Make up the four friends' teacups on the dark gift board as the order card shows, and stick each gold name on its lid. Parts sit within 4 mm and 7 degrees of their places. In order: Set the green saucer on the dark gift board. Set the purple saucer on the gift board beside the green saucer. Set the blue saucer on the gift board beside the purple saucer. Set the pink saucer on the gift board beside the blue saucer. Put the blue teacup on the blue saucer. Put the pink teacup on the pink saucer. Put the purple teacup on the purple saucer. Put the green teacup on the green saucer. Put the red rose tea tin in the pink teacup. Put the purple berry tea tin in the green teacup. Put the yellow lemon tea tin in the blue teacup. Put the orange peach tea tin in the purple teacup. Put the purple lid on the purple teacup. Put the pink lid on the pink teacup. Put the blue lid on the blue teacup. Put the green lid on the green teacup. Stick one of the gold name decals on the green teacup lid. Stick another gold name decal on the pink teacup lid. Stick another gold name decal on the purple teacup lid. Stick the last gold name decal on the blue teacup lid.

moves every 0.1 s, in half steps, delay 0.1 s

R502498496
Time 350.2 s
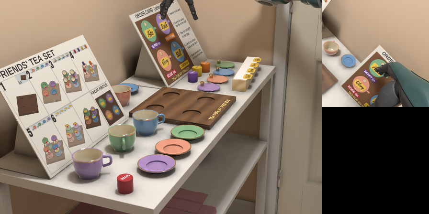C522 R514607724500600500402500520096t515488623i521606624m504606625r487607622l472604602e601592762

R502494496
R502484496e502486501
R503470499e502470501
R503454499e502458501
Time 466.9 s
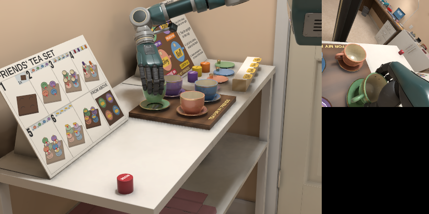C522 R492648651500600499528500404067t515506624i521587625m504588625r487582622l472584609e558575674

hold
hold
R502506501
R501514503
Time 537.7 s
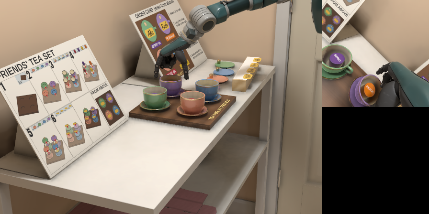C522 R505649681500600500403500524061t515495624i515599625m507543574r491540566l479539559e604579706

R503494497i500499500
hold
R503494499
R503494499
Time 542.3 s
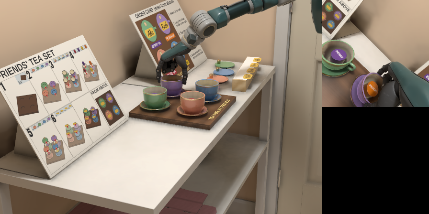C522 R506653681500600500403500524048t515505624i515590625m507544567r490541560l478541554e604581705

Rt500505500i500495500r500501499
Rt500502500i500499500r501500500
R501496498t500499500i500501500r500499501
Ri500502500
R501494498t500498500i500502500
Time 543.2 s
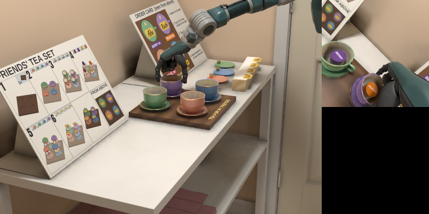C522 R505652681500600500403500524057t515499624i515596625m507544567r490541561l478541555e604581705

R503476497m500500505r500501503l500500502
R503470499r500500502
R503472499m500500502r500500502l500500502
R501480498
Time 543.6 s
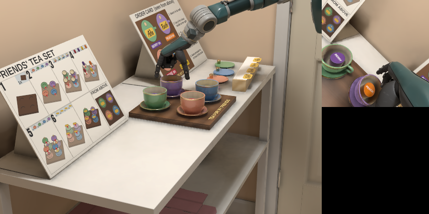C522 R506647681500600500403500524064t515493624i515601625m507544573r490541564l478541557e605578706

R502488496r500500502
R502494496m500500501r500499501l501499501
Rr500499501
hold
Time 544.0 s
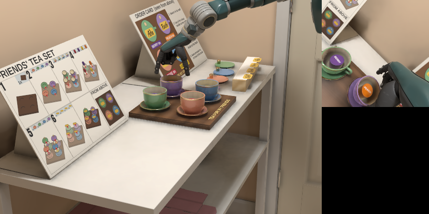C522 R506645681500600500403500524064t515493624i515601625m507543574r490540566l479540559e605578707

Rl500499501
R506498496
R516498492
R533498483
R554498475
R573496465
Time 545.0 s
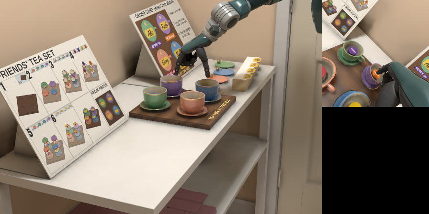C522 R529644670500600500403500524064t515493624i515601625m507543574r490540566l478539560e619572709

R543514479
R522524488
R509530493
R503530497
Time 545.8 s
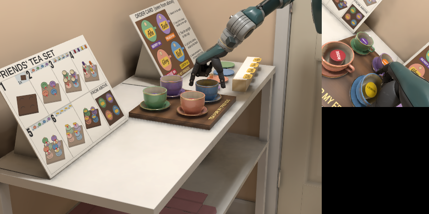C522 R535653668500600500403500524064t515493624i515601625m507543574r490540566l478539560e621573709

hold
Rt500506500i500493500
Rt500511500i500488500
Rt500512500i500488500
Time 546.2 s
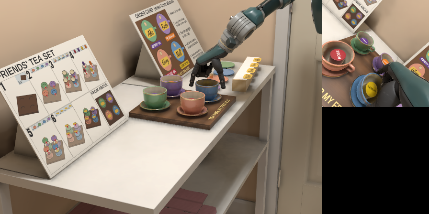C522 R535653668500600500403500524058t515497625i515596625m507543574r490540566l478539560e621573709

Ri500499500
Rt500503501i500496501m500500499r500500499l501500499
Ri500494501m500500497r500500497l501500497
Rt500504500i500491500
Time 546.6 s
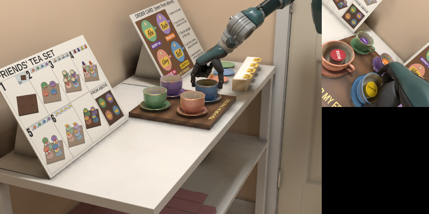C522 R535653668500600500403500524049t515503625i515591626m507544574r490540566l479539559e621573709

Ri500493500m500500497r500500497l501500497
Rm500500497r500500497
Rt500506500m500500497l500501498
Rm500500497r500501498
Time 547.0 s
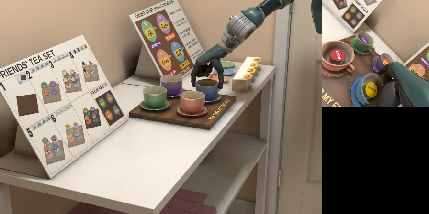C522 R535653668500600500403500524049t515503624i515589625m507544568r490540561l479540555e621573709

hold
Rm500501498r500501498l500501499
hold
R499498497
R498498499
R498498499
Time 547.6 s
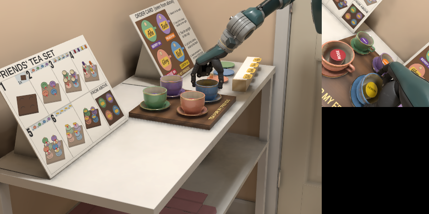C522 R535653668500600500403500524049t515503624i515589625m507545566r490541559l479541554e620573709

R498498499
hold
Rt500504500i501496500
R501496498t500501500i500499500
Rt500499500i500501500
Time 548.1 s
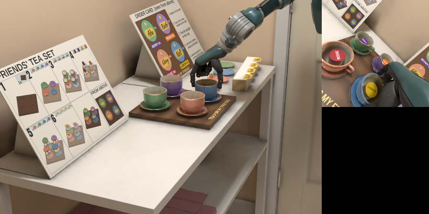C522 R534653668500600500403500524050t515502624i515589625m507545566r490541559l479541554e620573709

R501496498t500499500i500501500
R501496498t500498500i500502500
R501494498t500498500i500503500
R501494498t500494500i500506500m500500501r500500501l500500501
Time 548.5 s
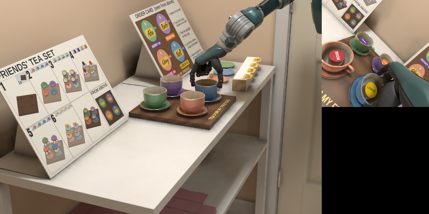C522 R534652668500600500403500524053t515500624i515591625m507545566r490541559l479541554e620573709

R502488496t500492500i500508500m500499504r500500502l500500502
R503480497t500495500m500499505
R504468495m500499505r500500502l500500502
R505460498m500500504r500500502
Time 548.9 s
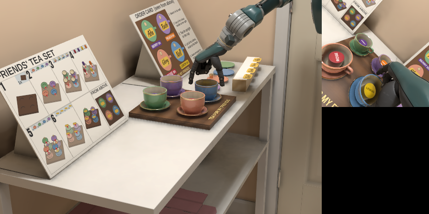C522 R534649668500600500403500524064t515493624i515600625m507544571r490541561l478541555e621571709

R503462497l500500502
R503472497r499500502
R502486496
Rr500500502l500500501
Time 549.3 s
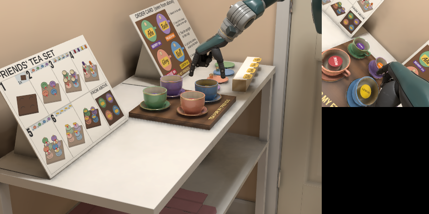C522 R535643668500600500403500524064t515493624i515600625m507544574r490541563l478541558e622569710

hold
Rl500499501
Rr500499501
Rl501499501
R503498497
R503494497
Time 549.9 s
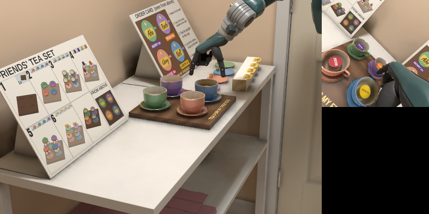C522 R535643668500600500403500524064t515493624i515600625m507544574r490540566l479539559e622568710

R501488498
R501486498
R501486498
hold
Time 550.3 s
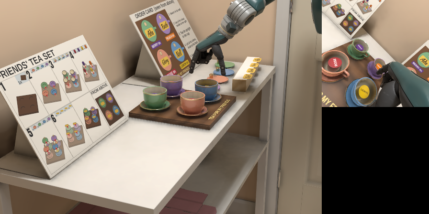C522 R535640668500600500403500524064t515493624i515600625m507544574r490540566l479539559e622567710

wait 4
R502500496
hold
hold
hold
Ri501500500m500500501
Rt500499500i503502500m499501512
Rt500497500i506504500m498514535
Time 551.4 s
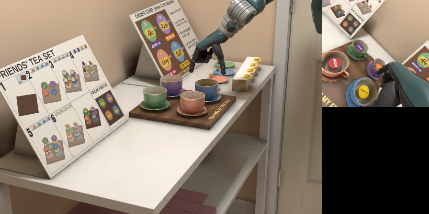C522 R535640668500600500403500524063t515493624i515600625m506543575r490540566l479539559e622567710

Rt500495499i507505499m499537546
Ri506503499m501557536
Rm502546515
Rm501528502
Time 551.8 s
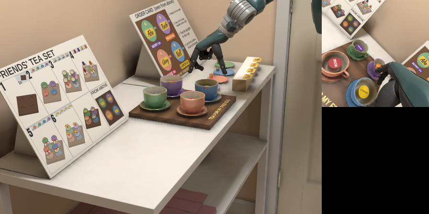C522 R535640668500600500403500524093t515489623i523603625m506589626r490540566l479539559e622567710

hold
hold
hold
Re510508498
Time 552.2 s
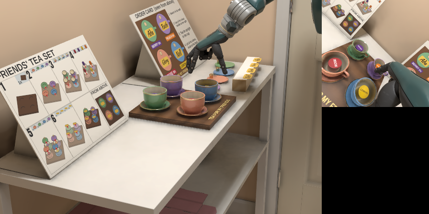C522 R535640668500600500403500524096t515488623i524602626m506606626r490540566l479539559e622567710

Re516520493
Re519528491
Re517528490
Re517528490
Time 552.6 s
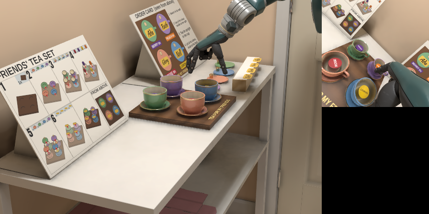C522 R535640668500600500403500524096t515488623i524602626m506606626r490540566l479539559e625573709

Re518532488
Re521538485
Re523542481
R502500496e525550476
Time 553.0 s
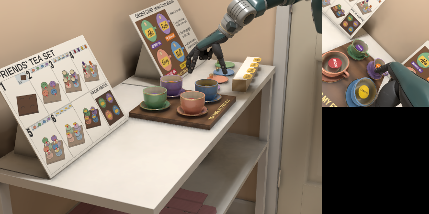C522 R535640668500600500403500524096t515488623i524602626m506606626r490540566l479539559e629580706

Re526556469
Re526564463
Re525568456
Re523572449
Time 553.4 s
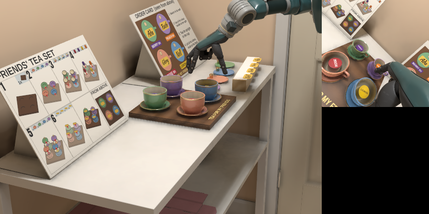C522 R535640668500600500403500524096t515488623i524602626m506607626r490540566l479539559e634593698

Re520574441
Re516574435
R503500499e510554450
Re505524476
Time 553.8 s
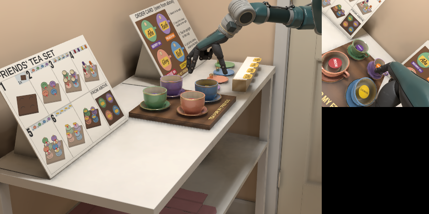C522 R535640668500600500403500524096t515488623i524602626m506607626r490540566l479539559e637607687

hold
hold
hold
R502500505i500502499m500499500
R503502519500502500500t500505501i500499500m500497500r500500499l500500499
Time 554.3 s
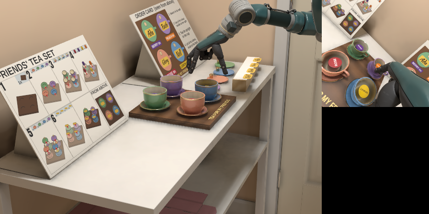C522 R535640668500600500403500524096t515488623i524602626m506606626r490540566l479539559e637608686

R508506544t500502501i500502500m500498500r500500501l500499500
R510510565500504500500m500498500r500500501
R513512583500506500500l500500501
R514514592500506500500
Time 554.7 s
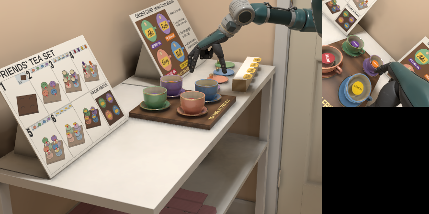C522 R536642678500600500403500526096t515490624i524602625m506604625r490540566l479538559e642603689

R513514590500506500500
R513518579
R512528570502504501500
R510540565502504501500
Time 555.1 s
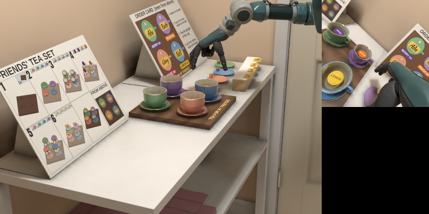C522 R539646696500600499404500529096t515490624i524603625m506604625r490540567l478539560e645598692

R510548560500504500500
R509548556500504500500
R507536542
R505522526
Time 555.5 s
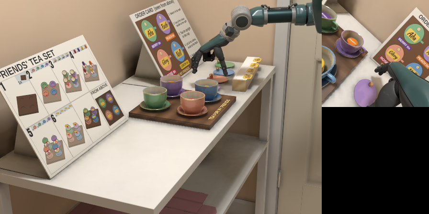C522 R540655708500600499405500532096t515490624i524603625m506604625r490540567l478539560e645598692

R502508510
hold
hold
R499510491
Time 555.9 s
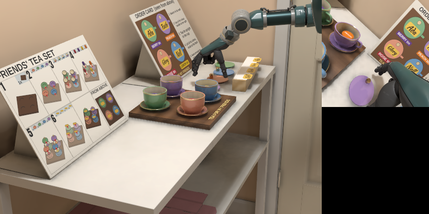C522 R541657711500600500405500532096t515490624i524603625m506604625r490540567l478539560e645598692

R497522486
R497538481
R496544483
R497540486
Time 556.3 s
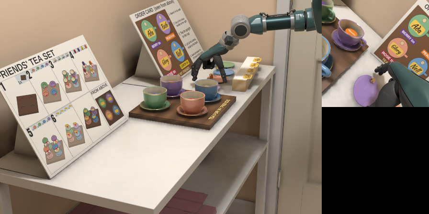C522 R540664708500600500405500532096t515490624i524603625m506604625r490540567l478539560e644602689

R500528494
R502514496
hold
hold
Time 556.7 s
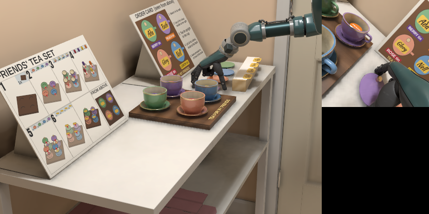C522 R540668707500600500405500532096t515490624i524603625m506603625r490540567l478539560e643604687

Rt500505501i500496501m500498500
Rt500510501i500491501m500492500
Rt500513500i500488500m500488500
Rt500511500i500490499m500488500
Rt500497500i500502500m500488500
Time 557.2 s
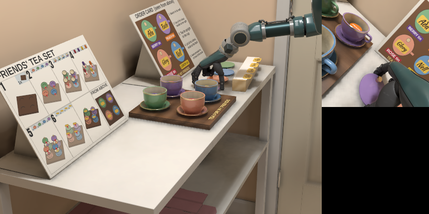C522 R540668707500600500405500532079t515499624i524593625m506594625r490540567l478539560e643604687

Rt500504501i500501501m501500500r500500499l500500499
Rt500511501i500498501m501500500r500500497l501500497
Rm500501500
Rt500508501m500498500r500500497l501501497
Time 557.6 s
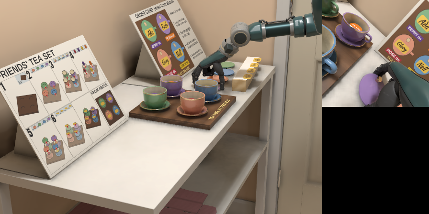C522 R540668707500600500405500532079t515501625i524595626m507595625r490540564l479539558e644604687

Rm500496500r500500497l501500497
Rr500500497l500500498
Rr500500497l500500498
R501498498
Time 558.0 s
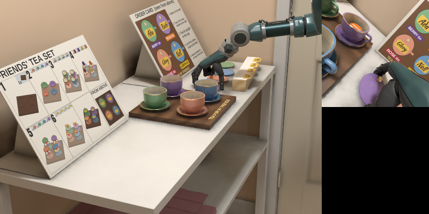C522 R540668707500600500405500532079t515501625i524595626m506595625r490540560l479540554e643604687

hold
Rr500501498l500501499
R501496498
R499486497
R494470493t501506500r499501499l500501499
R479446483
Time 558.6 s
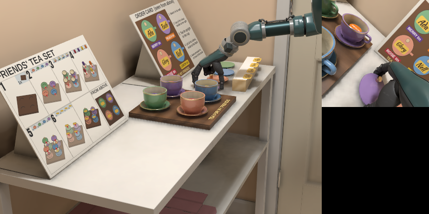C522 R539665707500600500405500532079t515501625i524595626m506595625r490541558l478541553e643603688

R461428469
R442418457
R429422447
R419430440
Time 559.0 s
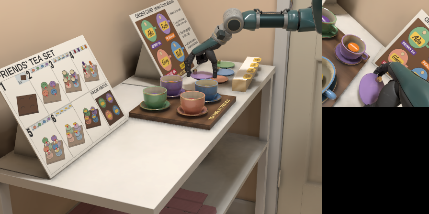C522 R529651700500600500405500532079t516500624i524594626m506595625r490542558l478541552e635604690

R416444437
R416460437
R423474440
R441486454
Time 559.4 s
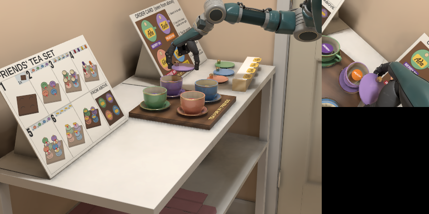C522 R510642686500600500405500532079t516500624i524594626m506595625r490542558l478541552e617609688

R463492469
R484496487
hold
hold
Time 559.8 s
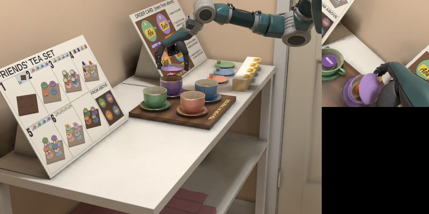C522 R507641684500600500405500532079t516500624i524594626m506595625r490542558l478541552e611611686

R502498496
hold
R499502493
R496510488
R494522482
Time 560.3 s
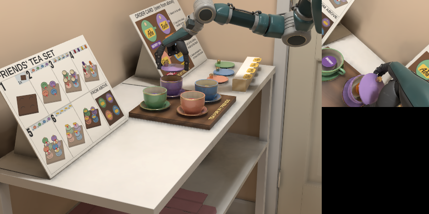C522 R506642683500600500405500532079t516500624i524594626m506595625r490542558l478541552e610612685

R493530480500498500500
R494532482
R498526490
R500518496t500503500i500498500m500498500
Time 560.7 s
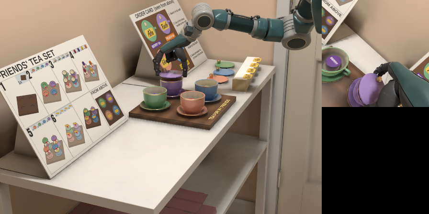C522 R505648680500600500405500531079t516500624i524594626m506595625r490542558l478541552e610614683

Rt499500500i500499500m500499500
Rt500499500i500501500m500501500
R503496499t500499500i500502500m500502500
R503494499t500498500i500503500m500503500
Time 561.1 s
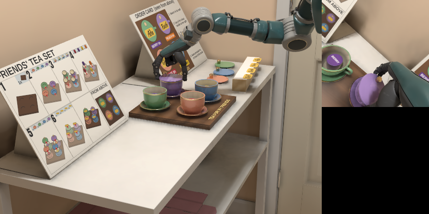C522 R505649680500600500405500531082t515499624i524595626m506595625r490542558l478541552e610614683

Rt500497500i500503500m500503500
R502496496t500493500i500506500m500506500r500500502l500500502
Rr500500504
Rr500499503l501498504
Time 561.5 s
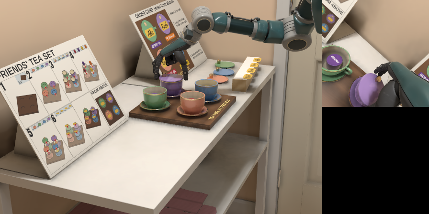C522 R505649680500600500405500531095t515492624i524602625m507602625r490541560l478541554e610614683

R501498498r500500502l500499503
Rr500500502
Rr500500502l500500502
Rr500500502
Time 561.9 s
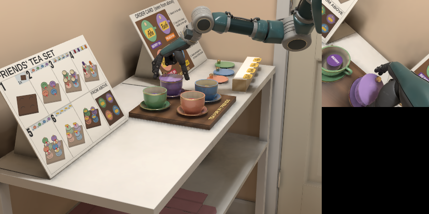C522 R505649680500600500405500531096t515491624i524603625m507603625r490541563l478540557e610614683

R501492498t500499500m500501500r500500502
R501480498i499501500r500500502l501500501
R507464505500502500500
R516450513500504500500
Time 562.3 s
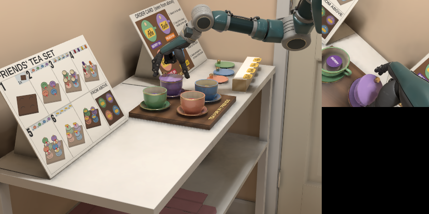C522 R505645681500600500405500531096t515490624i524603625m507603625r490541565l479540559e610613684

R534454533500508500500r500499501l500499501
R553476554500514500500
R568500571500518500500
R576512579500520500500
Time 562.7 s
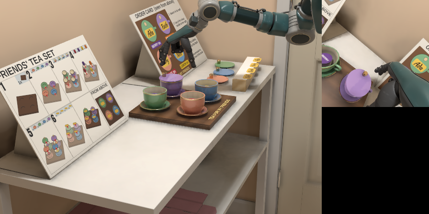C522 R516640693500600499409500541096t515490624i523602625m507603625r490540566l478539560e618609688

R579518582503522499500
R580524585503522499500
R578526584500522500500
R578528584500522500500
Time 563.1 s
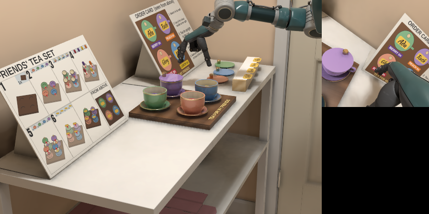C522 R530645708500600499415500553096t515490624i523602625m507603625r490540566l478539560e634604690

R579526582502522501500
R580528583503520499500
R574528578501520498500
R565532568500518500500
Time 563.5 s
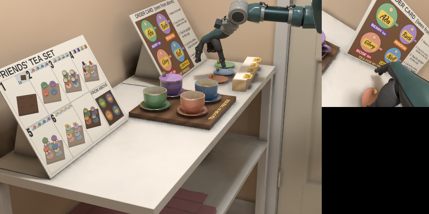C522 R545651725500600500424500565096t515490624i523602625m507603625r490540566l478539560e645601689

R547534548500514500500
R528532527
R511522511
hold
